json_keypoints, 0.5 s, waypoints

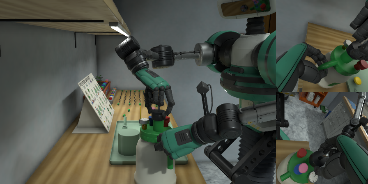R 426 121 258, -1 1 -100, -72 69 1, 39, tips 15 19 124, 24 73 126, 6 73 125, -10 41 66, -21 39 59. L 411 195 179, -9 -81 -58, -99 -1 17, 10, tips 15 -34 124, 25 -59 126, 6 -59 124, -10 -43 55, -22 -42 50. Base. Camera 622 859 474, -17 -96 -20, -98 17 1
{"right": {"points": [427.1, 120.1, 378.3, 447.1, 100.6, 258.0, 404.5, 141.1, 258.7], "thumb": [14.8, 19.3, 124.3], "index": [23.8, 73.4, 125.8], "middle": [6.3, 72.9, 125.4], "ring": [-10.1, 40.7, 66.1], "little": [-21.1, 39.2, 59.3]}, "left": {"points": [422.0, 292.5, 248.6, 395.7, 195.1, 181.8, 425.7, 195.4, 176.6], "thumb": [15.2, -33.9, 123.8], "index": [25.1, -59.3, 125.6], "middle": [5.6, -59.3, 124.4], "ring": [-9.9, -43.1, 55.4], "little": [-22.0, -42.4, 50.4]}, "base": [0.0, 0.0, 0.000]}

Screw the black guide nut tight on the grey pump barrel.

{"right": {"points": [426.9, 120.3, 377.4, 440.3, 107.2, 257.2, 411.1, 135.0, 257.7], "thumb": [15.9, 36.3, 120.4], "index": [23.1, 64.6, 124.1], "middle": [6.3, 65.4, 122.6], "ring": [-10.1, 40.7, 61.8], "little": [-20.3, 40.2, 55.1]}, "left": {"points": [422.3, 292.2, 249.4, 401.0, 195.0, 181.6, 420.7, 195.1, 178.3], "thumb": [18.7, -64.8, 109.8], "index": [21.6, -43.4, 119.6], "middle": [5.0, -45.4, 117.4], "ring": [-10.1, -42.6, 55.9], "little": [-21.5, -41.9, 50.8]}, "base": [-0.1, -0.2, 0.000]}
